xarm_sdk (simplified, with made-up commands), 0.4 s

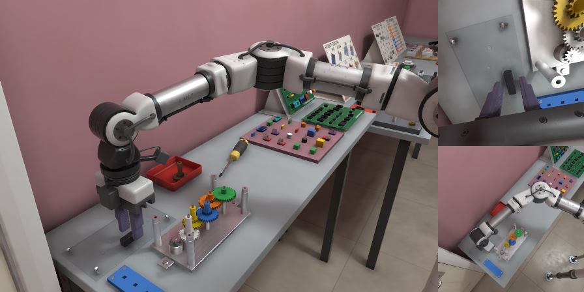R 536 532 834, 0 -1 -100, -95 -33 1, 29. Base. Camera 12 692 1275, 73 -52 -44, -58 -82 1
arm.set_servo_cartesian([536.5, 532.5, 834.3, 179.6, -0.6, -71.0])
arm.set_gripper_position(227)
base.move(0.0, 0.0, 0.0)

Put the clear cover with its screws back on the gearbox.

arm.set_servo_cartesian([537.4, 533.3, 819.4, 179.6, -0.5, -71.0])
arm.set_gripper_position(204)
